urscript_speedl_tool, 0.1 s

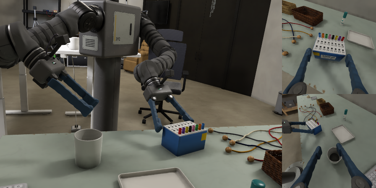R -125 212 608, 78 62 -6, -3 -5 -100, 55. L 141 311 758, 43 57 -69, -85 0 -53, 124. Camera 372, 2 27 96, 100 -8 0

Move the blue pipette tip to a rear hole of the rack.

speedl(in_tool([0.141, -0.007, 0.191, 0.30, -0.03, -0.21]), a=5) # right
rq_move(200) # right
speedl(in_tool([0.000, 0.000, 0.000, 0.00, 0.00, 0.00]), a=5) # left
rq_move(33) # left
